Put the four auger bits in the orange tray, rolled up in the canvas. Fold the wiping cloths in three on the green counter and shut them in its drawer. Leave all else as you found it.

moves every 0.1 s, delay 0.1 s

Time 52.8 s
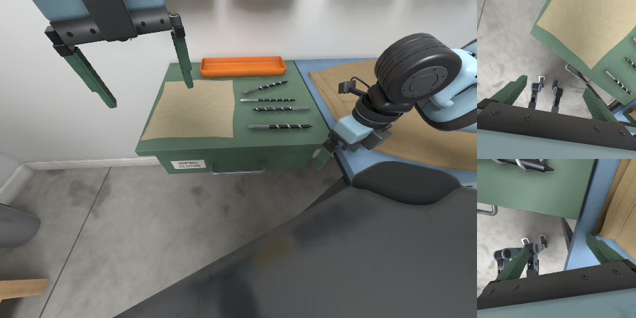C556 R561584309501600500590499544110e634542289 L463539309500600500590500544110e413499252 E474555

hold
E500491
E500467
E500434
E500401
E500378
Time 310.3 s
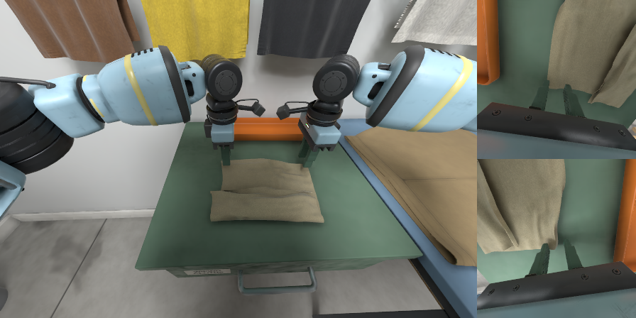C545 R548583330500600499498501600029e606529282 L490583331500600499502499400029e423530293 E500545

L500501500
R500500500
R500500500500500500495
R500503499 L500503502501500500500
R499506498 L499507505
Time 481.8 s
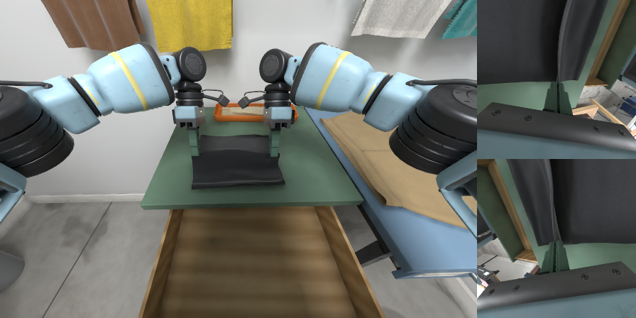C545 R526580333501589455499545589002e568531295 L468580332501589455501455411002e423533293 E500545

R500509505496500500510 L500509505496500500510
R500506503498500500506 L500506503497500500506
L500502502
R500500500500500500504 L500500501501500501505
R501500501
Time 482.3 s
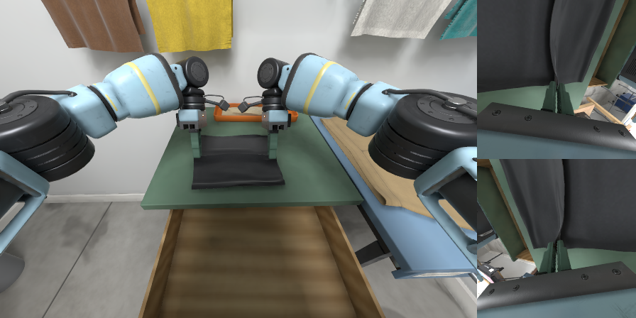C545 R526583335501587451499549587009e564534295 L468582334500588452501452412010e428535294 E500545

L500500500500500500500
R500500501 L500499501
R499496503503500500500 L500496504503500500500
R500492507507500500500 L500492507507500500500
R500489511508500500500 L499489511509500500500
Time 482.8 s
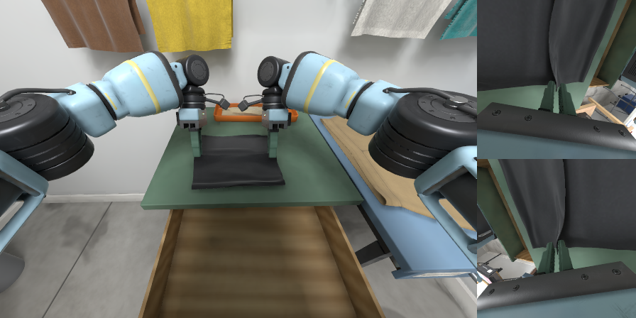C545 R526581336501590455499545590009e564533295 L468581335500590456501456410010e427533294 E500545

R499490514508500500505 L499490514509500500504
R499494517510500500500 L499493518509500500500
R499497520511501500509 L499497520511500500505
R499499522511500501500 L499499522512500500500
R498500524512500501505 L498499523512500500505
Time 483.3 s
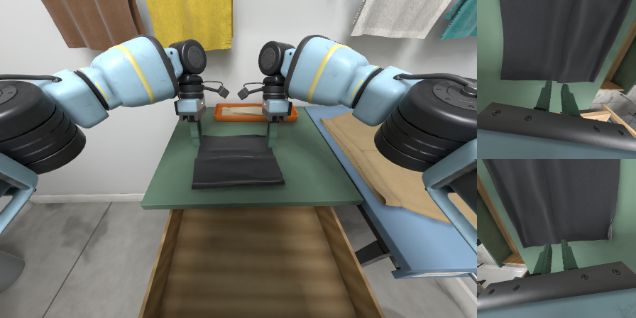C545 R526578345501596470500530596019e563529295 L467578344500596472501472404019e427530294 E500545

R498500523512500500500 L499499523511500500500e503494499
R499500521511500500500 L500499522511500500500e501494498
R499502519509500500500e495496499 L499501519509500500500e503496500
R499504518507500500500 L498504517507500500500
R498506517506500500500 L499506516506500500500
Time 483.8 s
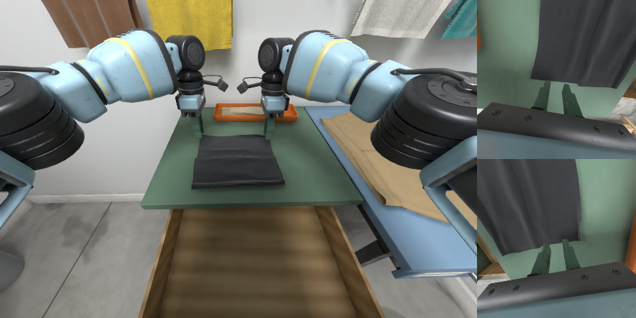C545 R525578356500599489499511599024e561528295 L467578355500599490501490401024e428528294 E500545

R498510515506500500504 L499509515506500500504
R499511514506500501500 L500511514506500500500
R499511512505500501500 L500511512505500500500
R499507507503500500500 L500507507503500500500
hold
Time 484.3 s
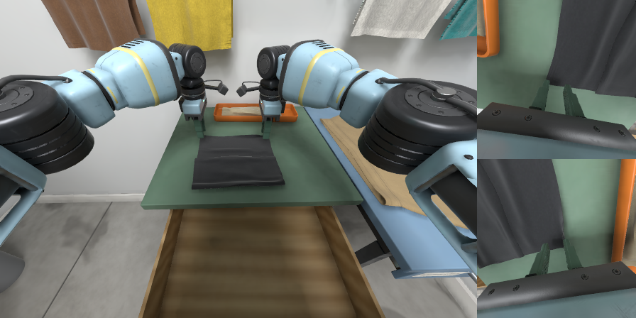C545 R525583364500600499499501600028e557531295 L466583362500600500501500400028e431531294 E500545

hold
R500500500
hold
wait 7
R501502502 L501503503
R501505503 L502506505
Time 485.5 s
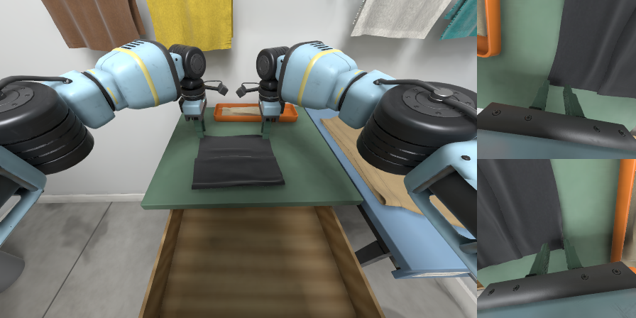C545 R525583364500600499499501600028e556531295 L466583362500600500501500400028e431531294 E500545

R501507503 L502508505
R501506503501500501500 L501508504
R501505502 L501507502
R501505501 L501505501
R500505500 L501505501
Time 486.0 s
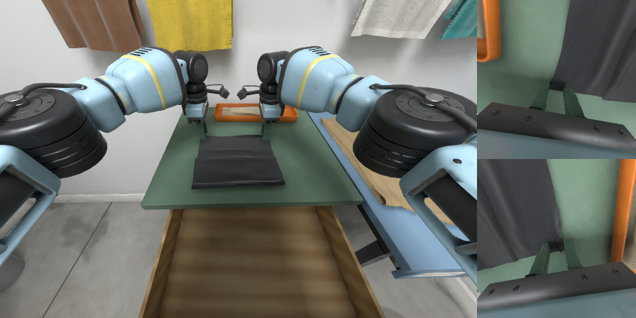C545 R525586365500600500499500600028e556533295 L467587364500600500501500400028e434533295 E500545

R499505500 L500505501
hold
hold
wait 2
R500502500 L500502500
L500503500
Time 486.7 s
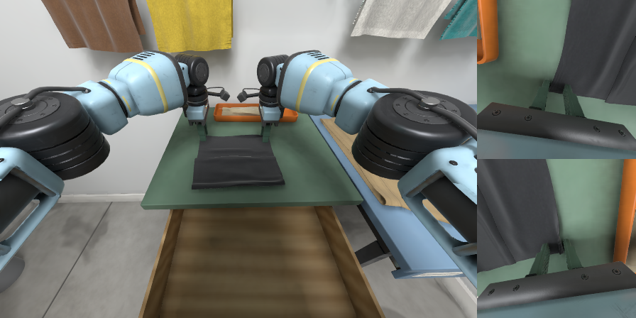C545 R525588365500600500499500600028e556534295 L467588365500600500501500400028e435534295 E500545

R500503500 L500504500
L500504500
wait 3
R500503500500500500495 L500504500500500500495
R500503499 L500504499
R500503499500501500492 L500504499500500500494
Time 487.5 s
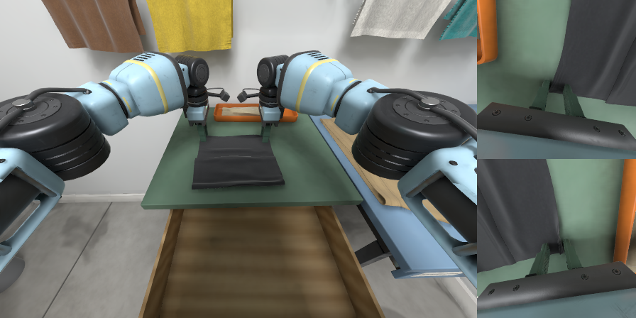C545 R525588366500600500499500600027e556534295 L467589365500600500501500400024e434535295 E500545

R500504499 L500504499
R500503499500500500494 L500503499500500500495
R500503498 L500504498
R500503498500500500496 L500504498500500500496
R500504498
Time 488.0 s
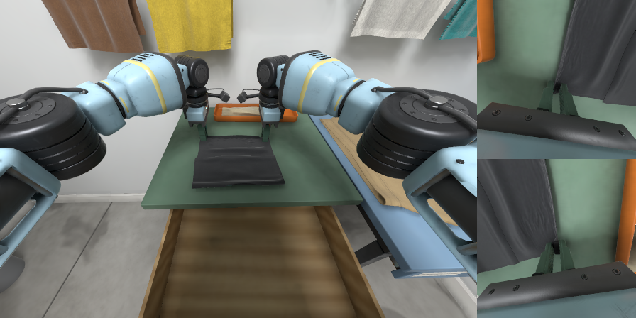C545 R525588365500600501500499600013e559533296 L467589364500600500501500400013e433534295 E500545

R501503498499500500497 L500504498500500500497
L500504497
R500504498 L500504498499500500495
R500504498 L500504498
R501504498 L500504498
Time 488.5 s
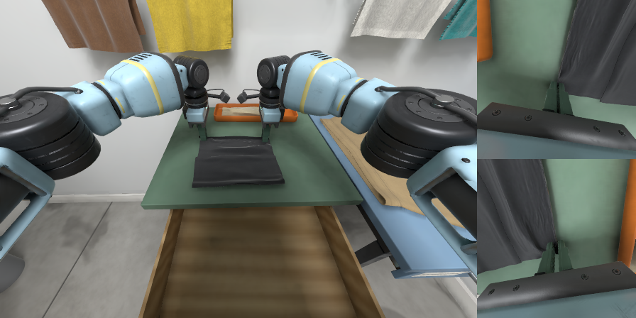C545 R525588363500600500500500600008e560533296 L467589363500600500501500400002e431534295 E500545

hold
hold
R501503500
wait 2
R500501499501500500500 L500501499500501500500
R500499499 L500498498501501500500
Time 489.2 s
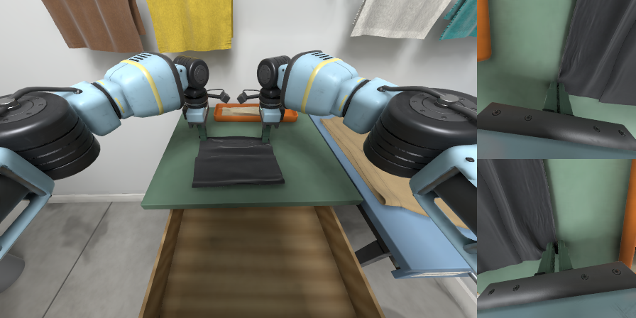C545 R525588363500600500500500600008e562533296 L467589362500600500501500400002e430534295 E500545

R501494499501499499500 L500493498
R500489498502499499500 L500488497502500500500
R501483495504500500500 L500482494504500500500
R501478491507500500500 L501477489507500500500
R502474487508500500500 L501474485508500500500
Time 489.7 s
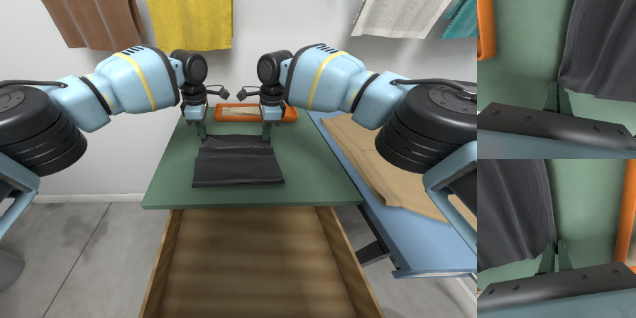C545 R525584362500600504499496600008e566530295 L467584360500600504500504400002e426531294 E500545

R502473483508500500500 L500473482508500499500
R502475480510500500500e531478489 L500475479509500499500e470481490
R501479479511500500500e530477487 L500479477510500500500
R502484476511500500500e529482487 L501483474511500500500
R502488474512500500500 L501488473512500500500
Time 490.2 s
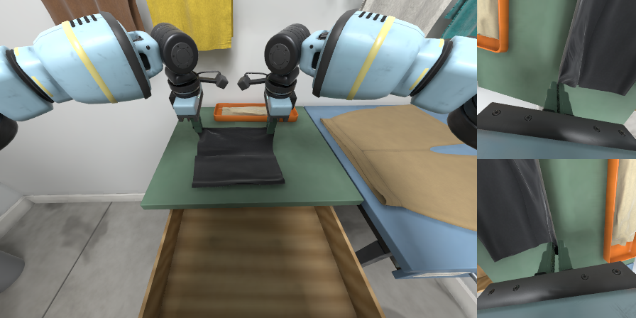C545 R526571352500598521499479598008e582518290 L468571351500598521501521402002e410522288 E500545

R502495473513500500500 L500495472512500500500
R501499473513500500500 L500500471513500500500
R501502473513500500500 L500502472514500500500
R502504474514500500500 L500504473513500500500
R502509475514500500500 L501509474513500500500
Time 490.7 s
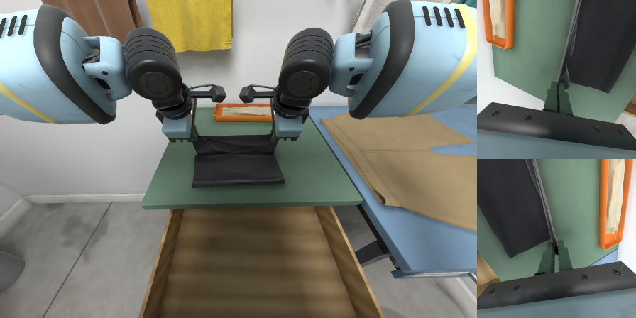C545 R526568337500589546499454589008e597513283 L468568334500589546501546411002e396519281 E500545

R502513478513500500500e509499495 L501513476513500500500
R502517481513500500500 L500517479514500501500e494503498
R501518483514500501500 L500518483514500501500
R501516486511500501500 L500516486511500500500
R501514489509500500500 L500515489508500500500
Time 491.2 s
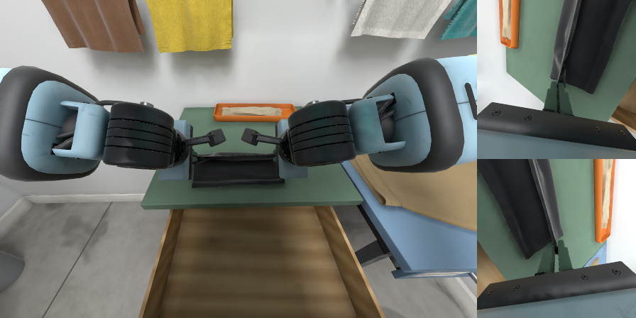C545 R526576325499574567499433574008e600516283 L469576323500574567500567426002e393522280 E500545

R500512491508500500500 L499513491508500500500
R500512492507500500500 L499512492508500500500
R501510495507500500500 L500510494507500500500
R501509497507500500500 L500509497507499500500
R501505498505500500500 L499506499
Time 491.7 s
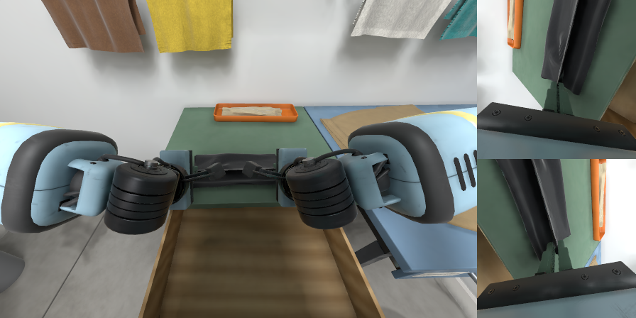C545 R526582321499565576499424565008e598520285 L469581319500565576500576435002e394526282 E500545

R500502499 L499502499502500501500
hold
hold
hold
hold
R500498499500501500500 L500498499
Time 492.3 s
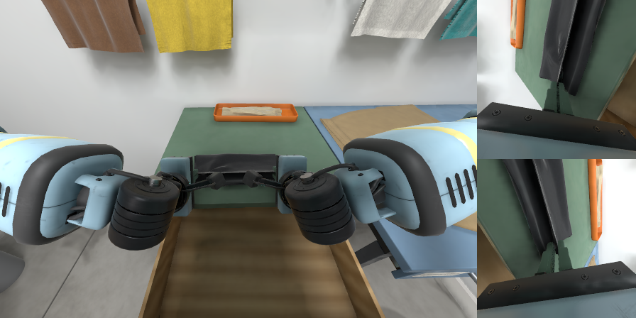C545 R526583321499561579499421561008e597521285 L469583318500561579500579439002e395528283 E500545

R500497497 L500497497
R500497496 L500497496499499500500
R500498496499501500500 L500498496
R500499496 L500500496
R500501496 L500501495
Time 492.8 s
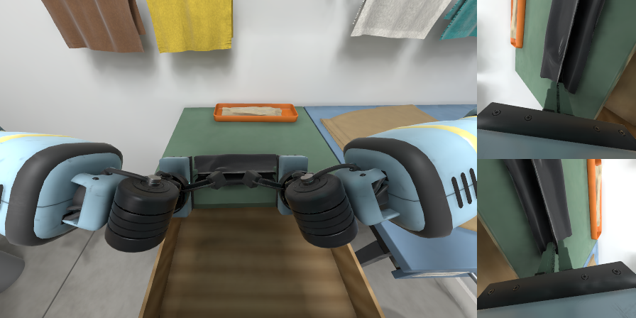C545 R526582320500562579500421562008e597521286 L469582317499562578501578438002e395527283 E500545

R500502496 L500502495
R500502496500500500504 L500502496501500500510
R500502497 L500502498501500500506
R500501499500500500508 L500501499500500500504
R500500500 L500501499
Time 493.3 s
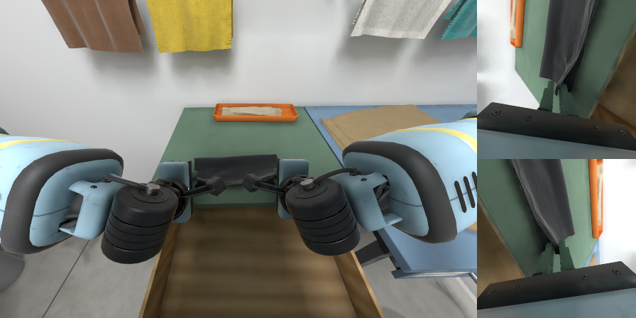C545 R526583318500562578500422562012e596521286 L469583315499561579501579439012e396528283 E500545

R500500499 L500500499
R500499497499500500500 L500499496499500500500e502495500
R500497494498500499500e499493499 L500497494497500500500
R500495491497500499500e500490498 L500495491497500500500
R500494489497500500500 L500493489497500500500
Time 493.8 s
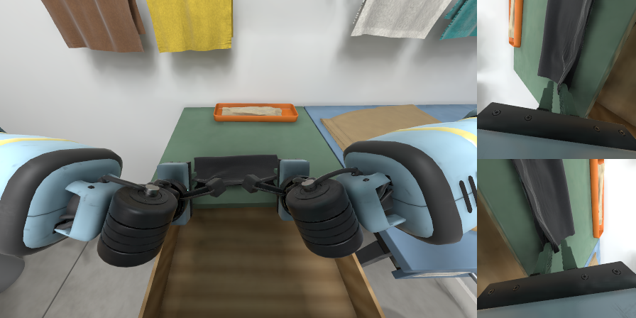C545 R526582316500563578500422563018e596520286 L469582313499563577501577437013e396526283 E500545

R500493490497500500500 L500493490497500500500
R501492493496500500500 L500492493496500500500
R501493497492500500500 L500493497492500500503
R500493499489500500503 L500493499489500500505
R500493500487500499500 L501493500487500500500
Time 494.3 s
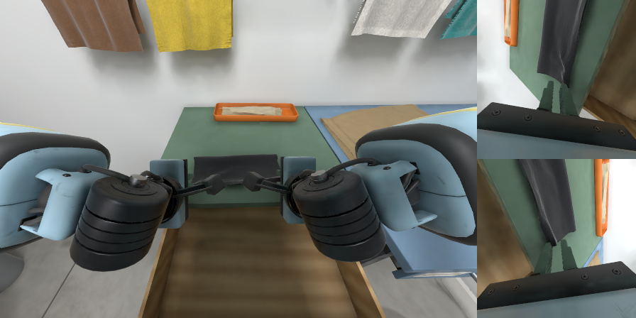C545 R526578312500570572500428570018e598516284 L469578309499570572501572430016e395523282 E500545

R499493500486500499500 L501492500486500500503
R499493500486500500500 L501492500486500500500
R499494500486500500503e504493496 L502494500487500500503
R499496500487500500500 L502496500487500500500
R499497500487500500500 L502497500487500500500
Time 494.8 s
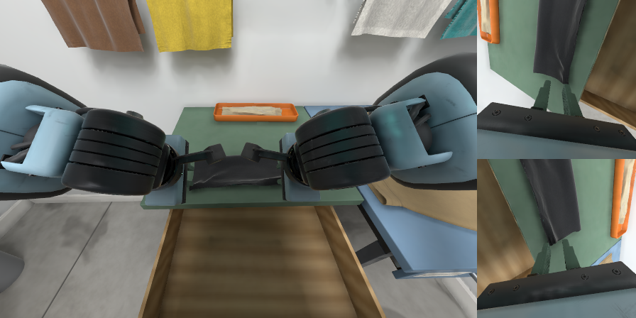C545 R526574312500586550500450586024e600512281 L470574309499586551501551414024e393519279 E500545

R499500500486500500500 L502499501487500500500
R500501501486500500504 L502501502487500500504e504499502
R500502502487500499500 L501503502486500500500
R500503503487500499500 L501504503486500500500
R499505504487500500500 L501505504487500500500
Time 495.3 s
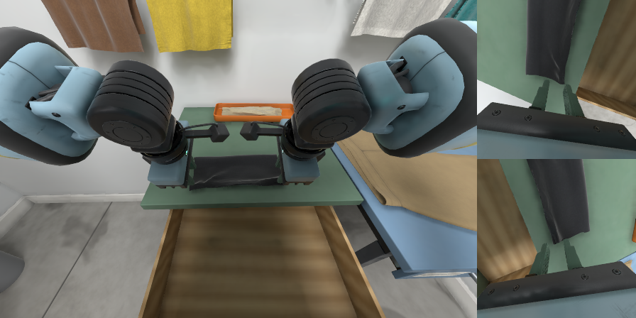C545 R526574313500596527500473596028e599515282 L470574309500596527501527404028e395520281 E500545

R499507505486500500504 L501506505487500500504
R500508505486500500500 L501508505487500500500
R500508505488500500500e493508506 L501509505488500500500
R500505504493500500500e496503503 L501505503492500500500
R500502502
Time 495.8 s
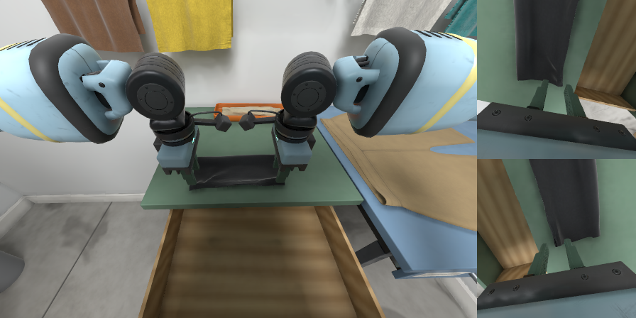C545 R526578315500600504500496600032e596519285 L471578312500600504501504400032e399524284 E500545

hold
R500500499500500500500 L500500500
R500501500500500500497 L500501500501500500497
R500505501499500500500 L500505499500500500497
R500509501498499500500 L499509498499501500500
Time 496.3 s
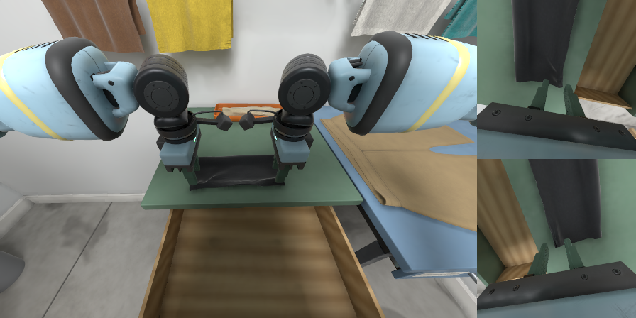C545 R525579315500600503500497600029e596520286 L471578312500600503501503400029e399524284 E500545

R501510501498499500500 L499511499498501500500
R501510501498500500500 L500511499498500500500
R500510501 L501510499
R499509501 L500508499
R500507501 L500508499
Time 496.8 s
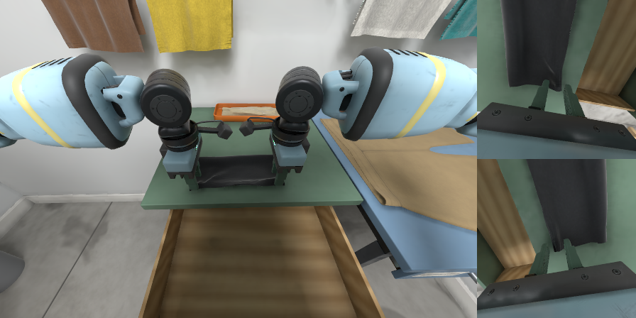C545 R526583316500600500499500600029e595522287 L471584311500600501501501400029e399527285 E500545

R500507500 L500508500e499502500
R500507500 L500507500
R500506500 L500506500
R500503500 L500504500
R500501500
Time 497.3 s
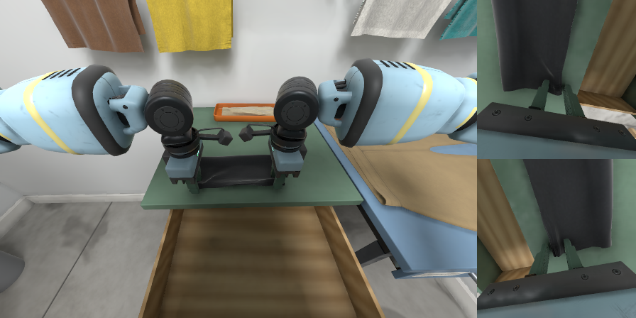C545 R526587316500600500499500600029e595524287 L471588311500600501501501400029e399529285 E500545

hold
L500500500
hold
R500501500 L500502500
R500502500 L500503500
R500503500 L500503500
R500504500 L500503500
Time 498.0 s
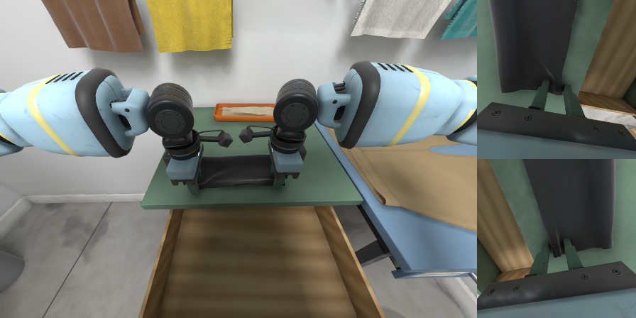C545 R526588316500600500499500600029e595525287 L471588311500600501501501400029e399529285 E500545

hold
hold
hold
R500503501499500500495 L500503501499500500494
hold
R500503501499500500495 L500503502500500500490
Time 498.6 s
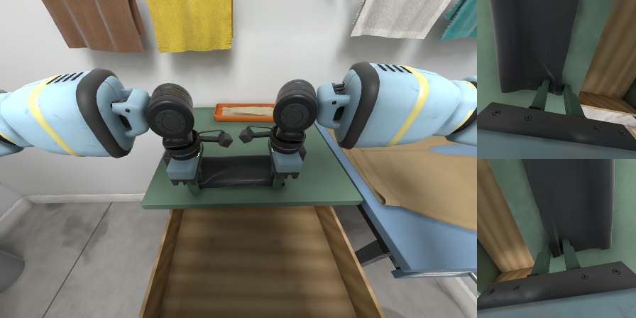C545 R526588317500600500499500600024e595525288 L471588311500600501501501400024e399529285 E500545

R500503502 L500503502
R500503502500500500494 L500503502499500500495
R500503502
R500503502499500500495 L500503501499500500495
L500504502
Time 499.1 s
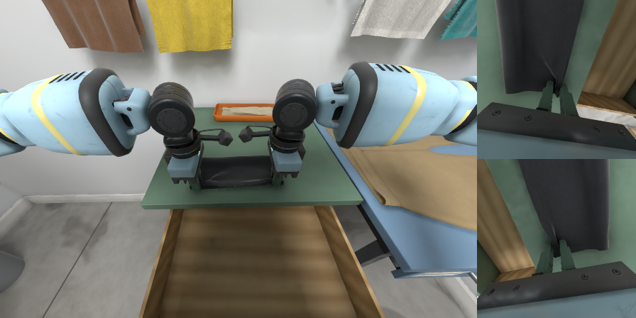C545 R526588317500600501499499600010e595525288 L471588312500600501501501400009e399529285 E500545

R501503502500499500497 L500503502500501500497
R501504503 L499503503
R501503503
R501503503 L499504503
hold
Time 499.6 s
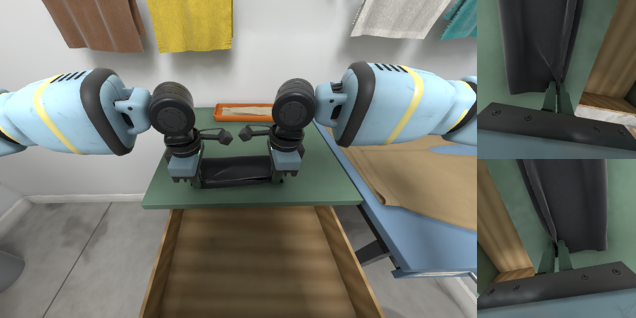C545 R525588318500600500499500600009e594525288 L471588313500600501500501400005e399529285 E500545

R501504502
L499503501
R501503502
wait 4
L499499501500500500503
L499498501500499500507
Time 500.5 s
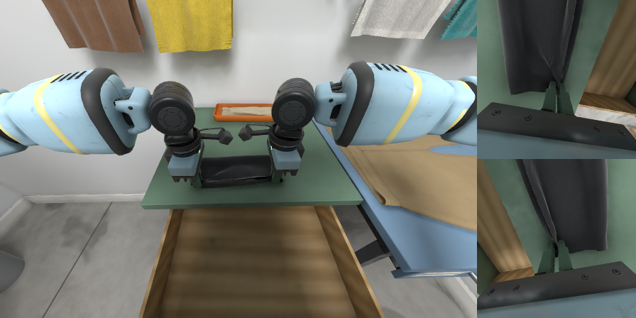C545 R525588318500600500499500600009e594525288 L471588313500600501500501400005e399530285 E500545

L499498500
L500497500500499500506
L500497499501500500500
L500499499502500500506
L500500498503500500500
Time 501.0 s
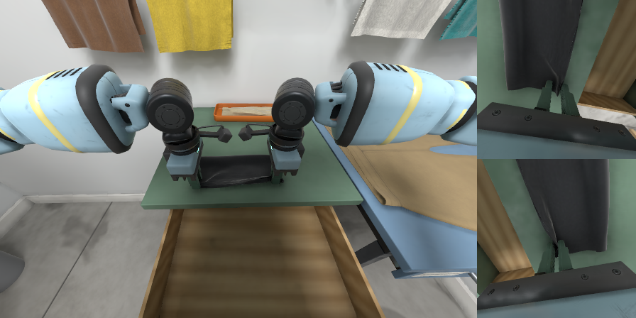C545 R526588318500600500499500600009e594525288 L471587313500600502501502400023e398529285 E500545

L500500497503500500506
L500500498502500500500
L500500499502500500500
L500501499
L500502500
